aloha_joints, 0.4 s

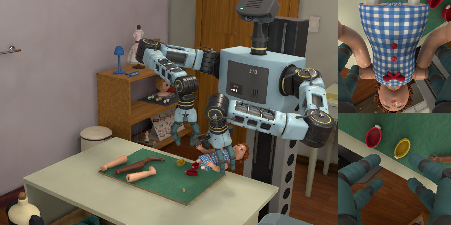R joints 105 34 -107 119 98 -77 128, 370 -75 108, -3 0 -100, 70 -71 -2, 34, tips 19 -25 131, 19 25 131, -19 26 131, -19 -25 131. L joints 70 41 -67 98 99 -105 125, 415 135 125, -34 -17 -92, -33 -90 29, 95, tips 19 55 131, 19 -57 131, -19 -54 131, -19 53 131. Torso joints 497. Base. Camera 1448 972 733, -65 -69 -32, -73 68 2
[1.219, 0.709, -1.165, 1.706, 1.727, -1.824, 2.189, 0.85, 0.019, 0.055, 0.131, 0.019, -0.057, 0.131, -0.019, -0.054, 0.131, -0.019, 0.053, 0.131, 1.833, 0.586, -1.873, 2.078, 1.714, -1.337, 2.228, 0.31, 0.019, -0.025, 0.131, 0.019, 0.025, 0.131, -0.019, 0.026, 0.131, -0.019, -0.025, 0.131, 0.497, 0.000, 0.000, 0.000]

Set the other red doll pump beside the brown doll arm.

[1.220, 0.710, -1.164, 1.707, 1.728, -1.824, 2.189, 0.72, 0.019, 0.020, 0.130, 0.019, -0.002, 0.124, -0.019, -0.001, 0.123, -0.019, 0.002, 0.122, 1.818, 0.449, -1.866, 2.041, 1.695, -1.306, 2.696, 0.30, 0.019, -0.025, 0.131, 0.019, 0.025, 0.131, -0.019, 0.026, 0.130, -0.019, -0.026, 0.132, 0.497, 0.000, 0.000, 0.000]
